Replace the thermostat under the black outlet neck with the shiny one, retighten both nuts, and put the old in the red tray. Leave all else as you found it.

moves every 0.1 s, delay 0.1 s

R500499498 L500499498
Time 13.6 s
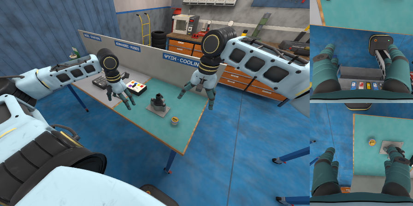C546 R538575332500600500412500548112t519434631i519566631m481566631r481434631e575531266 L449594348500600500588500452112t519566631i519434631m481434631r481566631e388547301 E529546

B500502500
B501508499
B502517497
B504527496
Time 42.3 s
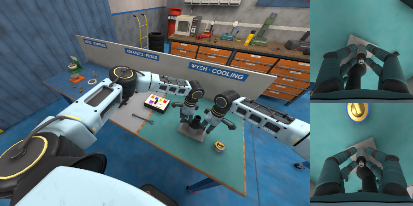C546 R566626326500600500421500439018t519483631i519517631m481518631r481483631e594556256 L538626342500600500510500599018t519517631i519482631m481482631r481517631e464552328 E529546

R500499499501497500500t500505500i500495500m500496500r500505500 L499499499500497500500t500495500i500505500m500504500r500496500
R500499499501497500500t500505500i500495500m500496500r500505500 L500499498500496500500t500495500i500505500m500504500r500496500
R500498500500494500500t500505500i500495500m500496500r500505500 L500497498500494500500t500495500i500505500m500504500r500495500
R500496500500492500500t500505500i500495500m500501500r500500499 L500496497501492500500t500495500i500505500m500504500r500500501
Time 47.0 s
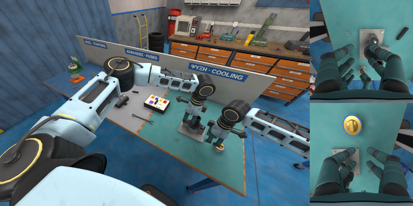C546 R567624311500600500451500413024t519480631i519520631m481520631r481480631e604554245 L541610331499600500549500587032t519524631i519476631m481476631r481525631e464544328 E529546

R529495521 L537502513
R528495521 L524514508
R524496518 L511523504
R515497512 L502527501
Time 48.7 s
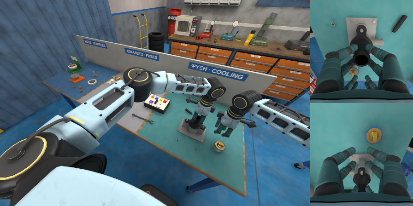C546 R580621321501600500451500413024t519480631i519520631m481520631r481480631e601554248 L553618335500600500549500587014t519516631i519485631m481483631r481517631e478550322 E529546

Lt500494500m500499500r500501500
Lt500493499
Lt500493499
Lt500496498i500505498m500504499r500497499
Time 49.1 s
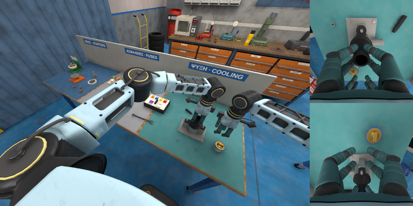C546 R580621321501600500451500413024t519480631i519520631m481520631r481480631e601554248 L553618335500600500549500587010t519512632i519485632m481482632r481518631e478550322 E529546

Lt500491495i500514494m500514495r500487495
Lt500486492i500522489m500522490r500479491
Lt499487494i500519491m500520491r500482492
L499499499t499490496i500516493m500517493r500485494
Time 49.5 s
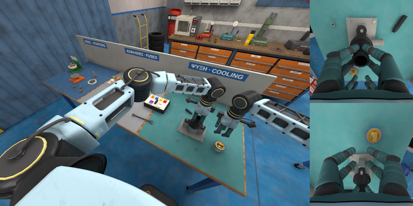C546 R580621321501600500451500413024t519480631i519520631m481520631r481480631e601554248 L553618335500600500549500587003t519508630i519489630m481485631r481514630e478550322 E529546

Lt499490496
hold
hold
L499496499
L499492499
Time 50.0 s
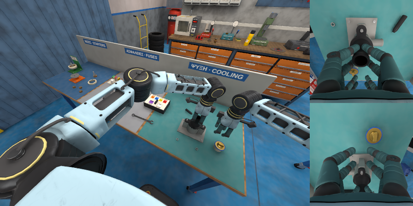C546 R580621321501600500451500413024t519480631i519520631m481520631r481480631e601554248 L553618335500600500549500587003t520508630i519489630m481485630r481514630e478550322 E529546

L499486499
L498483499e502489499
L497479499e500488500
R496499500 L493479502t499488495i500518492m500519492r500483493
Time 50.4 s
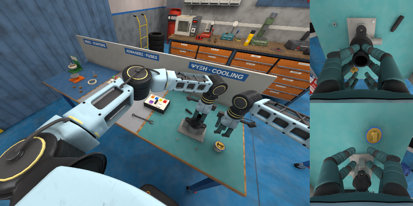C546 R580621321501600500451500413024t519480631i519520631m481520631r481480631e601553248 L553613335500600500549500587003t520508630i519489630m481485630r481514630e478548322 E529546

R483496508 L478484511t499487494i500520490m500521491r500481491
R467495517 L461492520t499486492i500522488m500523489r500479489
R455493524500499500500 L448497528
R450493526e467499532 L443499531t499486493r500479490e451496516
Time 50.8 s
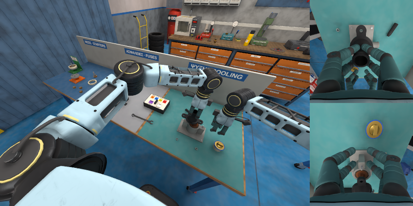C546 R575621323500600500451500413024t519480631i519520631m481520631r481480631e598554251 L547609339500600501549499587002t520507630i519489630m481486630r481514630e471545325 E529546

R456498523e469500528 L443499531e452496513
R466502517 L444499529e453497509
R479504509 L445499529e454500506
L449500527e459500503
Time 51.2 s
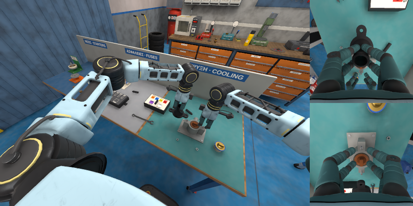C546 R560620331501600499452500412024t519480631i519520631m481520631r481480631e589554260 L527609350501600501549499587001t520507630i519490630m481486630r481513630e455544330 E529546

L464499519
L481499509
hold
hold
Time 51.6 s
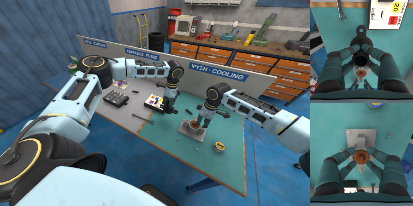C546 R559621332501600500452500412024t519480631i519520631m481520631r481480631e587555262 L515609357500600500549500587001t520507630i519490630m481486630r481513630e443543330 E529546

hold
hold
hold
R500507499500501500500
R501515498
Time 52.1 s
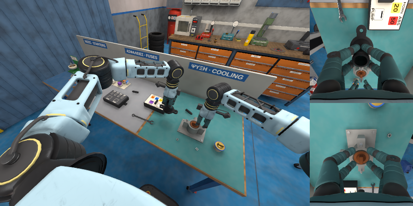C546 R559621332500600500452500412024t519480631i519520631m481520631r481480631e587555262 L515609357500600500549500587001t520507630i519490630m481486630r481513630e443543331 E529546

R501519498
R501517498500501500500
R501511499
hold
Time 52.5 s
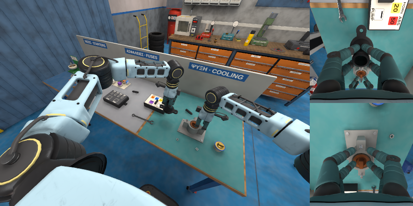C546 R559626332500600500451500413024t519480631i519520631m481520631r481480631e586557262 L515609357500600500549500587001t520507630i519490630m481486630r481513630e443543331 E529546

hold
hold
Rm500492500r500508500
Rm500481493r500519493
Rm500481492r500519492
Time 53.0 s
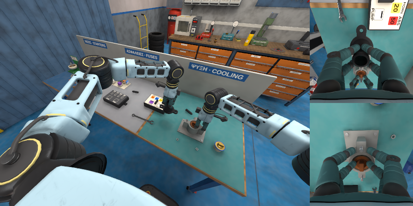C546 R559628332500600500451500413024t519480631i519520631m481519631r481481631e586558262 L515609357500600500549500587001t520507630i519490630m481486630r481513630e443543331 E529546

Rm500481491r500518491
Rm500482491r500518491
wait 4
R500497498
R500496498
R500495498
R500494498
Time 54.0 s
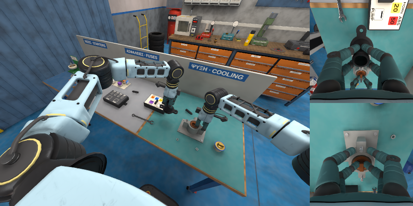C546 R559628332500600499451500413024t519480631i519520631m481512629r481489629e586558262 L515609357500600500549500587001t520507630i519490630m481486630r481513630e443543330 E529546

hold
R500494498
R501495498
R501495497
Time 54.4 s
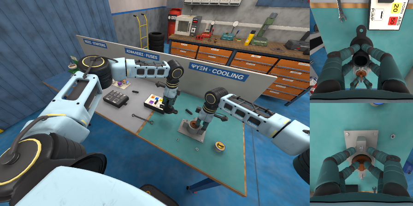C546 R559627332501600499451500413024t519480631i519520631m481512629r481489629e586558261 L515609356500600500549500587001t520507630i519490630m481486630r481513630e443543330 E529546

R502495497
R502494497
R501493497
R500493498
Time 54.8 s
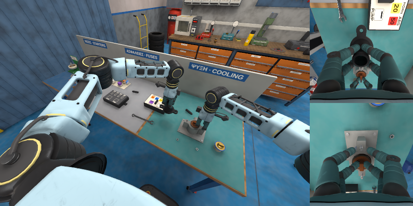C546 R559625332501600499451500413024t519480631i519520631m481512629r481489629e587557261 L515609357500600500549500587001t520507630i519490630m481486630r481513630e443543330 E529546

R500494499
hold
hold
hold
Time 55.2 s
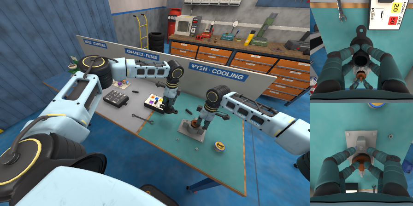C546 R559624332500600499451500413024t519480631i519520631m481512629r481489629e587556261 L515609357500600500549500587001t520507630i519490630m481486630r481513630e443543330 E529546

R499486499
R499475497500499500500
R501469488e511483492
R505475475
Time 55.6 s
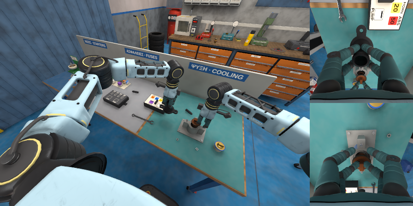C546 R559619332500600500451500413024t519480631i519520631m481512629r481489629e587555261 L515609357500600500549500587001t520507630i519490630m481486630r481513630e443543330 E529546

R511483462
R516491453
R522499448
R526505446
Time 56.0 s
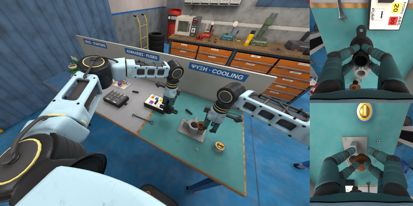C546 R563613320501600500451501413024t519480631i519520631m481512629r481489629e597551254 L515609357500600500549500587001t520507630i519490630m481486630r481513630e443544331 E529546

R529509445e533500453
R530510445
R530510445
R529511446
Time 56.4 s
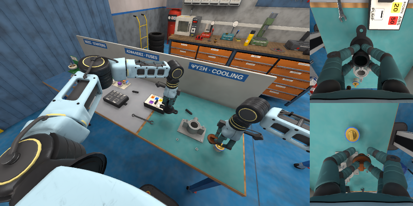C546 R573616302501600500451501413024t519480631i519520631m481512629r481489629e608550238 L515609357500600500549500587001t520507630i519490630m481486630r481513630e443544331 E529546

R527514451
R523519457
R516529470
R508536482
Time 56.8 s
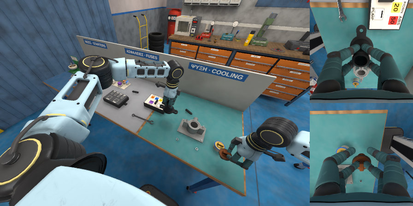C546 R582621287500600500451500413024t519480631i519520631m481512629r481489629e615552221 L515609357500600500549500587001t520507630i519490630m481486630r481513630e443544331 E529546

R503538493
R500535497e498511506
R499526499e498505508
R499518499e499503505
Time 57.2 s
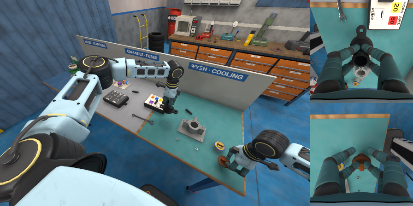C546 R583634284500600499451499413024t519480631i519520631m481512629r481489629e615557218 L515609357500600500549500587001t520507630i519490630m481486630r481513630e443544331 E529546

hold
R499503499
hold
hold
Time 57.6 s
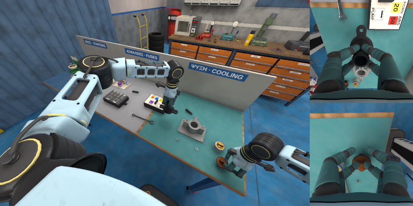C546 R583637284500600499451500413024t519480631i519520631m481512629r481489629e615557219 L515609357500600500549500587001t520507630i519490630m481486630r481513630e443544331 E529546

hold
Rm500491496r500509496
R499499499m500500501r500499500
R499498499t500498500i500502500m500502500r500498500
R499495499t500499500m500502500r500498500
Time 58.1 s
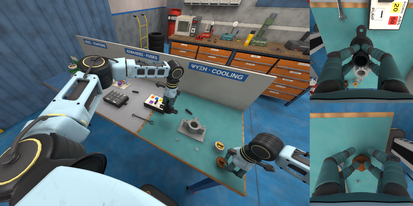C546 R583637284500600499451500413024t519480631i519520631m481512629r481488629e615557219 L515609357500600500549500587001t520507630i519490630m481486630r481513630e443544331 E529546

R500487500
R500479501
R501477508
R502480517m500505501r500494501
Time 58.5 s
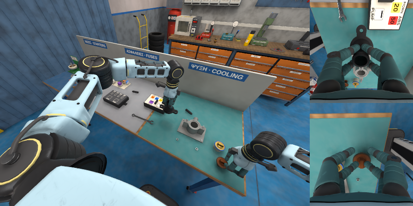C546 R583634284500600500451500413026t519479631i519522631m481514630r481486629e615556218 L515609357500600500549500587001t520507630i519490630m481486630r481513630e443544331 E529546

R505487530t500499500m500506501r500493501
R507492540m500506501r500493501
R509496546501500500500m500504501r500496501
R508497545
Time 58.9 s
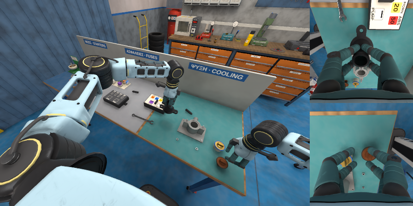C546 R585629293500600499451499413027t519478631i519522631m481519630r481481630e614555225 L515609357500600501549500587001t520507630i519490630m481486630r481513630e443544331 E529546

R505498532m500502500
hold
Rm500501500
hold
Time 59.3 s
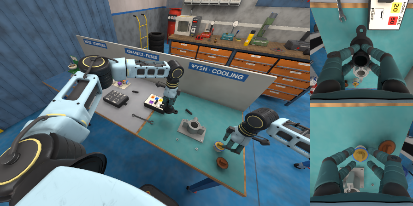C546 R587628304500600499451499413028t519478631i519522631m481522631r481479631e610556233 L515609357500600500549500587001t520507630i519490630m481486630r481513630e443543330 E529546

hold
R500508500500503500500
R500515500500505500500
R500518499500505500500
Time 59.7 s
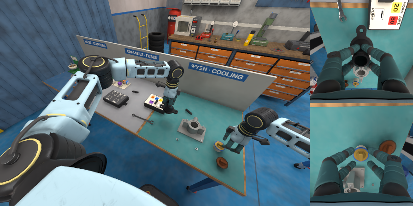C546 R587628305500600500451500413028t519478631i519522631m481522631r481479631e610556234 L515609357500600500549500587001t520507630i519490630m481486630r481513630e443544331 E529546

R499516498e498505503
R499513499e498503503
R499511499r500499500e498503503
Re498502504
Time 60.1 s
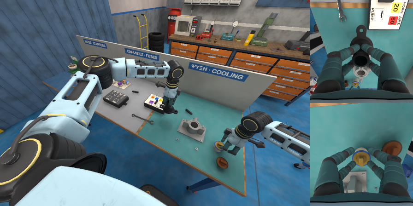C546 R587634305500600500447500415028t519478631i519522631m481522631r481479631e609558234 L515609357500600500549500587001t520507630i519490630m481486630r481513630e443543331 E529546

hold
hold
hold
Rm500492500r500508500
Rm500481493r500518494
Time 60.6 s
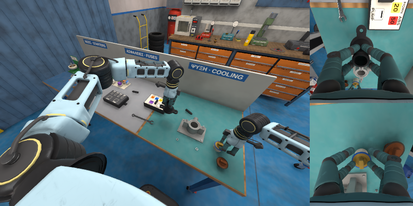C546 R587636305500600500447500415028t519478631i519522631m481522631r481478631e609558235 L515609357500600500549500587001t520507630i519490630m481486630r481513630e443544331 E529546

Rm500481493r500519493
Rm500481491r500519491
Rm500482491r500518491
hold
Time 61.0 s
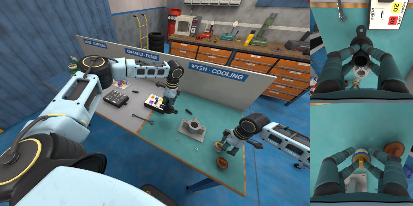C546 R587636305500600500447500415028t519478631i519522631m481511628r481488628e609558235 L515609357500600500549500587001t520507630i519490630m481486630r481513630e443543331 E529546

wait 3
R500493499
R500486499
R499473499
R499462499
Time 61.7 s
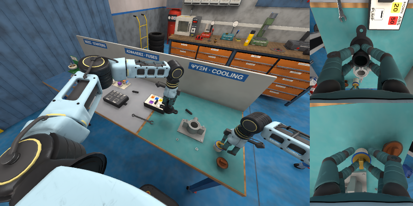C546 R587635305500600500447500415028t519478631i519522631m481511628r481488628e609558234 L515609357500600500549500587001t520507630i519490630m481486630r481513630e443543331 E529546

R497455500
R494454504
R483461514500499500500
R473470525500498500500
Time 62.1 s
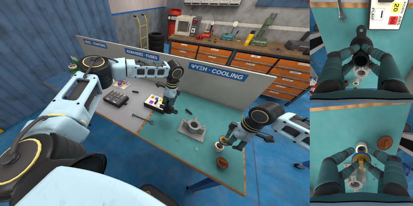C546 R586619306500600500447500415028t519478631i519522631m481511628r481488628e610553233 L515609357500600500549500587001t520507630i519490630m481486630r481513630e443544331 E529546

R464478533e478491539 Le502500500
R460483537500498500500e473493543
R460488536500498500500e470496542
R460494535500498500500e467499540
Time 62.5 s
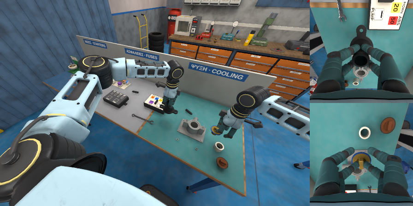C546 R575612317500600500449500414028t519478631i519522631m481511628r481488628e604550244 L515609357500600500549500587001t520507630i519490630m481486630r481513630e443544331 E529546

R461499534501498500500e465503538
R462502533501498500500e463504535
R469508528e467506528
R478514520
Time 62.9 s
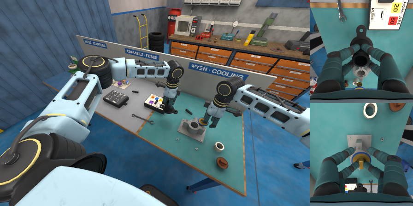C546 R561611329500600499451500413028t519478631i519522631m481511628r481488628e593550257 L515609357500600500549500587001t520507630i519490630m481486630r481513630e443543331 E529546

R488521510
R495525503
R499527499
R501526499
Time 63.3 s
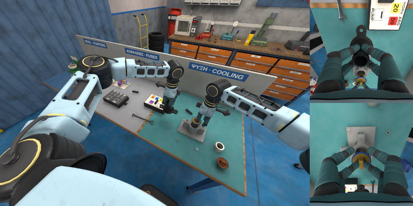C546 R557618333500600500451500413028t519478631i519522631m481511628r481488628e586553262 L515609357500600500549500587001t520507630i519490630m481486630r481513630e443543330 E529546

R501519499
hold
hold
hold
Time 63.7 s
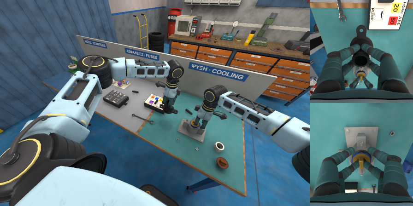C546 R557624333500600500451500413028t519478631i519522631m481511628r481488628e585556263 L515609357500600500549500587001t520507630i519490630m481486630r481513630e443543330 E529546

hold
R500499498
hold
R500499497
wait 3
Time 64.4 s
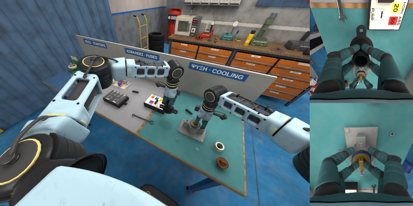C546 R557624333500600500451500413028t519478631i519522631m481511628r481488628e586556262 L515609357500600500549500587001t520507630i519490630m481486630r481513630e443543330 E529546

R501502499
R501505499
R500507499
R500507498
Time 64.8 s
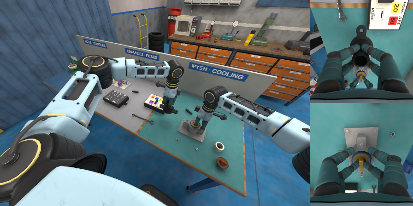C546 R557626333500600500451500413028t519478631i519522631m481511628r481488628e586557262 L515609357500600500549500587001t520507630i519490630m481486630r481513630e443543331 E529546

R501505497
R502503497
R500502498
R497501500
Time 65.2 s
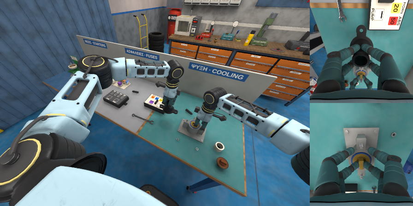C546 R558627333500600500451500413028t519478631i519522631m481511628r481488628e586558262 L515609357500600500549500587001t520507630i519490630m481486630r481513630e443543331 E529546

R499501501
R501501501
R501501498
R499501495
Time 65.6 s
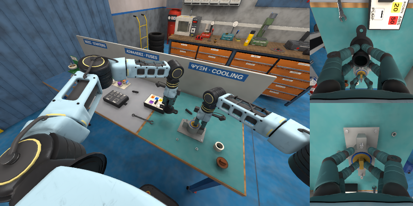C546 R557627334500600500451500413028t519478631i519522631m481511628r481489628e585558263 L515609357500600500549500587001t520507630i519490630m481486630r481513630e443543331 E529546

R500503496
R501505498
R501507499
R500509498
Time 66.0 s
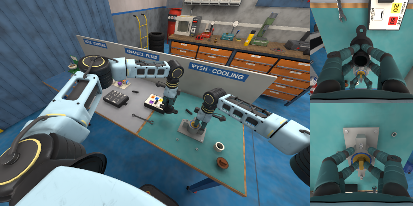C546 R557628333500600500451500413028t519478631i519522631m481511628r481489628e585558262 L515609357500600500549500587001t520507630i519490630m481486630r481513630e443543331 E529546

R500509498
hold
R501505499
R501501499
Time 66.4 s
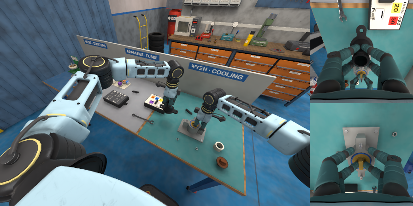C546 R557628334499600501451501413028t519478631i519522631m481510627r481488627e586559263 L515609357500600501549500587001t520507630i519490630m481486630r481513630e444543331 E529546

R501499499
R501497499
hold
R500498498
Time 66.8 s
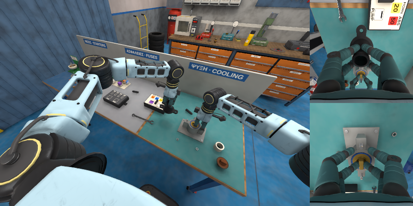C546 R557628333500600500451500413028t519478631i519522631m481511628r481489628e585559262 L515609357500600500549500587001t520507630i519490630m481486630r481513630e443543331 E529546

R500498498
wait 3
Rr500517492
Rt500494502i500507502m500492498r500508498
Rt500479504i500521504m500514506r500486506
Rt500466502i500535502m500540506r500460506
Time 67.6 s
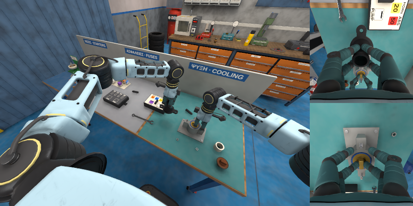C546 R557627333500600500451500413034t519474632i519525632m481512629r481488629e585558262 L515609357500600500549500587001t520507630i519490630m481486630r481513630e443543330 E529546

Rt500466498i500537498m500551502r500449502
Rt500476496i500527496m500542497r500458497
hold
Rr500490497
